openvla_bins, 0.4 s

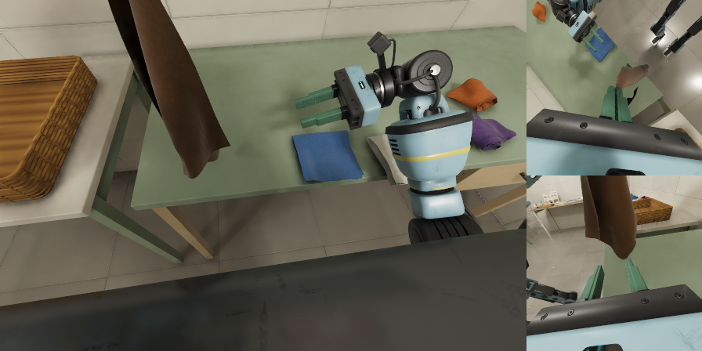R 81 -125 425, -95 25 19, -14 -88 45, 39. L -142 -230 189, 41 43 81, -71 71 -2, 2. Base. Head -8 58. Camera 1281, 0 -53 -85

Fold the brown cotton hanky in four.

99 140 121 122 120 128 90 128 128 128 128 128 128 0 128 128 128 128 128
